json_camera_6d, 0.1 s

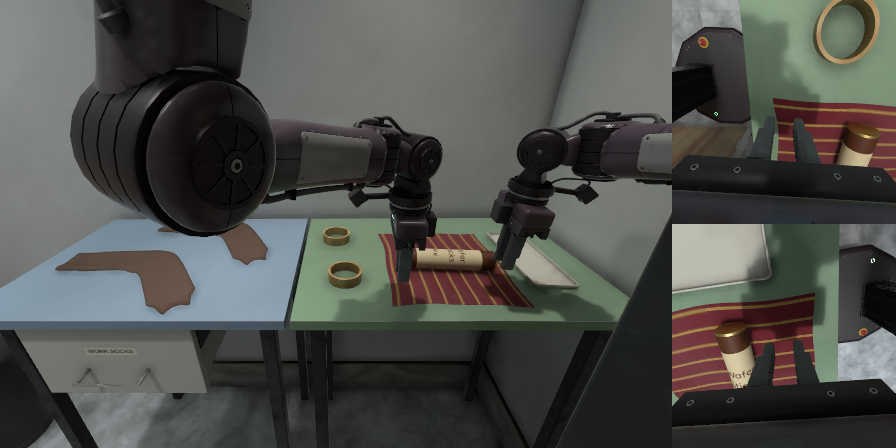R 322 67 576, -7 90 43, -9 42 -90, 22. L 122 85 552, 1 91 42, 9 -42 90, 22. Base. Camera 379, -1 -91 -42
{"right": {"position": [0.322, 0.067, 0.576], "rotation": [0.993, 0.103, -0.055, -0.094, 0.424, -0.901], "gripper": 0.022}, "left": {"position": [0.122, 0.085, 0.552], "rotation": [-0.996, -0.028, 0.088, 0.092, -0.418, 0.904], "gripper": 0.022}, "base": [0.000, 0.000, 0.000]}

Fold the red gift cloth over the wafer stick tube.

{"right": {"position": [0.349, 0.083, 0.546], "rotation": [0.996, 0.040, -0.085, -0.094, 0.422, -0.902], "gripper": 0.022}, "left": {"position": [0.122, 0.085, 0.552], "rotation": [-0.996, -0.029, 0.088, 0.092, -0.418, 0.904], "gripper": 0.022}, "base": [0.000, 0.000, 0.000]}
